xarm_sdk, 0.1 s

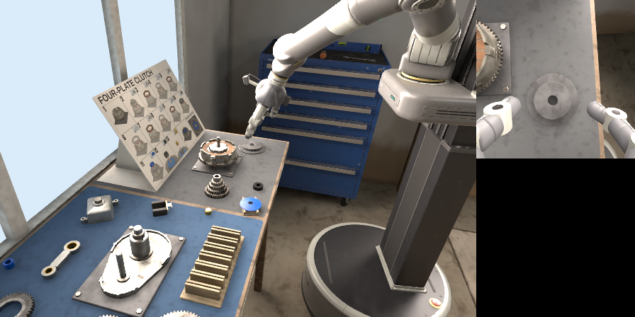R 572 27 87, 33 -10 -94, -26 -96 1, 83, tips 0 -56 176, 30 123 158, 0 50 178, -30 121 160. Camera 548 1079 570, 6 -86 -51, -99 -10 4
arm.set_servo_cartesian([572.1, 27.0, 87.0, 179.2, -20.0, -14.9])
arm.set_gripper_position(463)
arm.move_thumb(0.0, -55.9, 176.1)
arm.move_index(30.3, 123.2, 158.1)
arm.move_middle(0.0, 50.3, 178.3)
arm.move_ring(-30.3, 121.2, 160.2)

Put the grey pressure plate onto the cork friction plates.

arm.set_servo_cartesian([572.2, 27.1, 84.9, 179.2, -20.0, -14.9])
arm.set_gripper_position(467)
arm.move_thumb(0.0, -54.2, 176.2)
arm.move_index(30.3, 124.6, 156.7)
arm.move_middle(0.0, 52.3, 178.2)
arm.move_ring(-30.3, 125.7, 156.6)
